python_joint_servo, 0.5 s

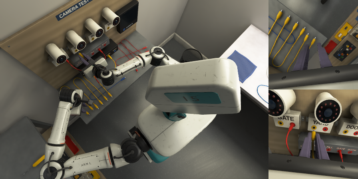R joints 88 -12 -83 76 17 -84 -99, 623 166 287, 93 11 -34, 12 -99 -1, 13. L joints 99 70 -89 115 -83 98 -83, 396 330 153, 0 0 -100, -79 61 0, 26. Torso joints 346. Base. Camera 79 235 1038, 25 -24 -94, -60 -80 4
right.servo_j([1.531, -0.202, -1.444, 1.333, 0.299, -1.461, -1.735])
right.gripper.move(0.013)
left.servo_j([1.732, 1.223, -1.556, 2.006, -1.453, 1.702, -1.442])
left.gripper.move(0.026)
torso.move(0.346)
base.move(0.000, 0.000, 0.000)

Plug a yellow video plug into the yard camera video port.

right.servo_j([1.527, -0.207, -1.454, 1.288, 0.282, -1.412, -1.740])
right.gripper.move(0.000)
left.servo_j([1.732, 1.223, -1.556, 2.005, -1.452, 1.701, -1.443])
